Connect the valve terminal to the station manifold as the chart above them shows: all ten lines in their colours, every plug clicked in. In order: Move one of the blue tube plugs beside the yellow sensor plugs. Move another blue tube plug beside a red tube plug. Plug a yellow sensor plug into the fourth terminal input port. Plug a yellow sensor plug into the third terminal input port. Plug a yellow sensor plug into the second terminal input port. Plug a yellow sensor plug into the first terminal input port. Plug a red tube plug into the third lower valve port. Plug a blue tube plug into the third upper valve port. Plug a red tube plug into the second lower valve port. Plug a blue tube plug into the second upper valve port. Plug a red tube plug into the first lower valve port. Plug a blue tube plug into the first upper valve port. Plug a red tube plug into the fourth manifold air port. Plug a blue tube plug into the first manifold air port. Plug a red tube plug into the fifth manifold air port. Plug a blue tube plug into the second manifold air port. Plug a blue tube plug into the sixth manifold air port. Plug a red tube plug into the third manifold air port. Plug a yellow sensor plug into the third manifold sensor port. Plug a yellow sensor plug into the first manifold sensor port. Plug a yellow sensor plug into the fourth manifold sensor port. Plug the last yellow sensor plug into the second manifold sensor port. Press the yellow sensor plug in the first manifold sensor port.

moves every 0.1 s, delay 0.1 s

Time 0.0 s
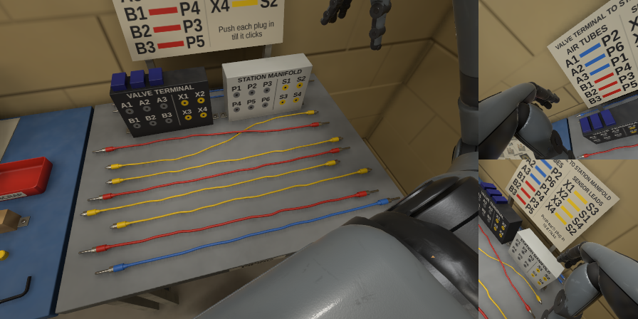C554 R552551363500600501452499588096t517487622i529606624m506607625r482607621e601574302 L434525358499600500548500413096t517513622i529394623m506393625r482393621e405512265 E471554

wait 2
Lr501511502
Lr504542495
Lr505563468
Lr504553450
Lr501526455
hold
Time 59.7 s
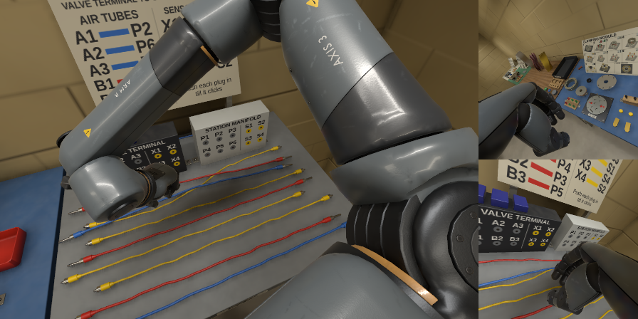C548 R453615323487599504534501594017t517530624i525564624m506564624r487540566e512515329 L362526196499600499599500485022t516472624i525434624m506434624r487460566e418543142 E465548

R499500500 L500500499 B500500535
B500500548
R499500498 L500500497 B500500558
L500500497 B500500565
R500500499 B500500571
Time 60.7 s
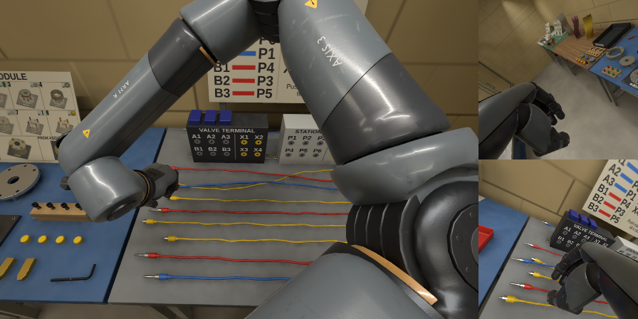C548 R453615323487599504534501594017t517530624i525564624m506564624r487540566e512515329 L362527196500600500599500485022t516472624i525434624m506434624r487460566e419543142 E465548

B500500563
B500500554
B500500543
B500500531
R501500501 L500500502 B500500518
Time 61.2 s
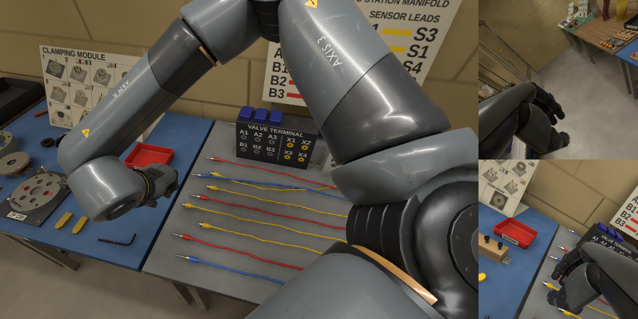C548 R452615323487599504534501594017t517530624i525564624m506564624r487540566e512515329 L362526196499600500599500485022t516472624i525434624m506434624r487460566e419543142 E465548

R502500501
hold
L501499502
hold
R500500500
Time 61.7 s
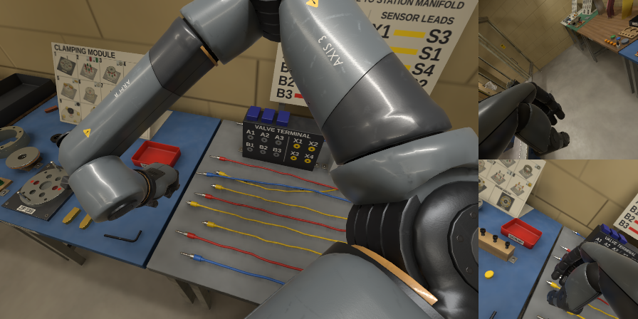C548 R453615323487599504534501594017t517530624i525564624m506564624r487540566e512515329 L362526196499600500599501485022t516472624i525434624m506434624r487460566e418543141 E465548

hold
hold
hold
R502505504500499500500t500498500i500502500m500502500
R505511508500498500500
R509516517500496499500m500502500
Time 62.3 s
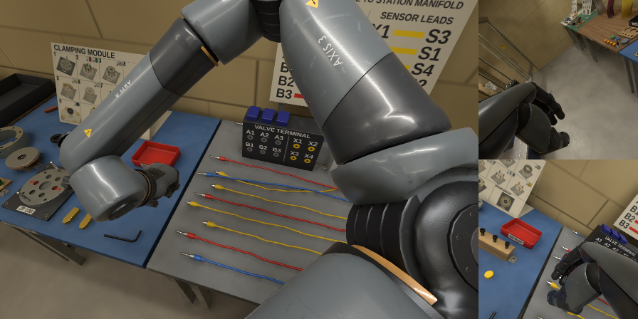C548 R453617324487599504533501594019t517529624i525565624m506565624r487540566e513516330 L362526196499600500599500485022t516472624i525434624m506434624r487460566e418543142 E465548

R514520526500495499500
R519521533500494499500
R522519538500493499500
R523517541500493498500
R523516541500493498500
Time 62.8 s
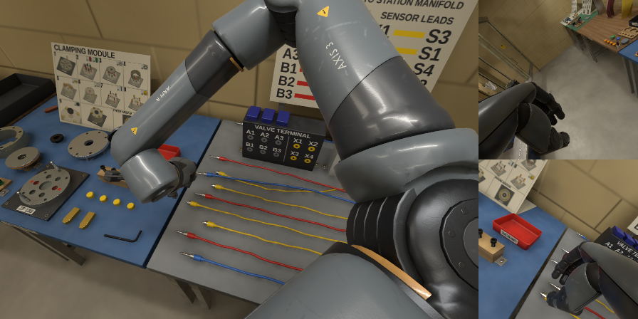C548 R462627340489599502523501597021t517528624i525566624m506566624r487540566e525520335 L362526196499600500599500485022t516472624i525434624m506434624r487460566e418543142 E465548

R522517540500493499500
R522519539500494499500
R519521534501494499500e512508504
R515523528501494499500e506510504
R510519518500496499500e508515505
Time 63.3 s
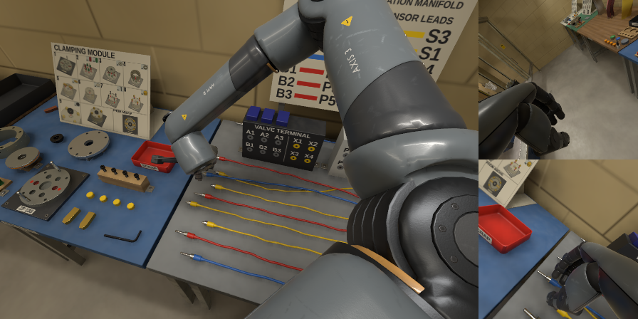C548 R473637360491600501511500599021t517528624i525566624m506566624r487540566e534524338 L362526196499600500599500485022t516472624i525434624m506434624r487460566e418543142 E465548

R506514510500498499500e510516505
R503507504
R501502501
hold
hold
